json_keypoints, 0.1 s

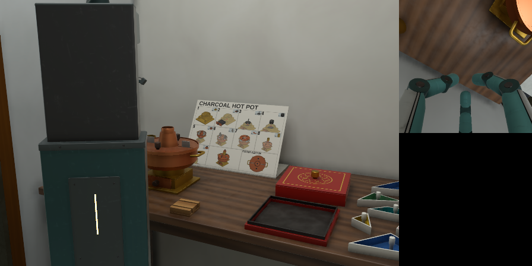R 609 15 249, 0 0 -100, -88 48 0, 26, tips 0 -21 152, 18 11 152, -19 11 153. Base. Camera -1069 -169 542, 97 -8 -23, -8 -100 0
{"arm": {"points": [608.9, 15.2, 368.9, 629.0, 4.1, 248.9, 588.7, 26.3, 249.0], "thumb": [0.0, -21.2, 152.1], "index": [18.2, 10.5, 152.3], "middle": [-18.8, 10.8, 152.8]}, "base": [0.0, 0.0, 0.000]}

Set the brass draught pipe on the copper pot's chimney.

{"arm": {"points": [609.1, 15.2, 368.8, 629.1, 4.1, 248.8, 588.7, 26.3, 248.9], "thumb": [0.0, -21.3, 152.1], "index": [18.2, 10.8, 152.3], "middle": [-18.9, 10.8, 152.7]}, "base": [52.5, 0.0, -0.001]}
